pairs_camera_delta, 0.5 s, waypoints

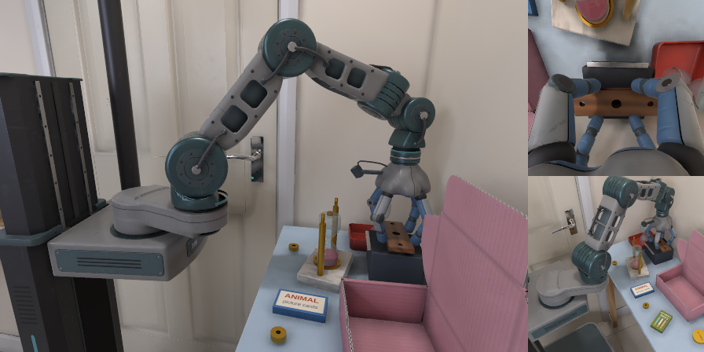R 303 125 700, 1 97 26, 86 -14 50, 72, tips 0 -46 157, 46 0 157, 0 45 157, -45 0 157. Base. Camera 406, 0 -97 -26

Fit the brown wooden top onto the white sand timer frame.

position x=-25 y=-65 z=-19 rotation rx=+0.0 ry=+9.5 rz=+2.7 grip=-15 thumb thumb_x=+0 thumb_y=+8 thumb_z=-1 index index_x=-12 index_y=+0 index_z=-2 middle middle_x=+0 middle_y=-12 middle_z=-2 ring ring_x=+13 ring_y=+0 ring_z=-3 | base forward=+0 left=+0 turn_left=+0.0
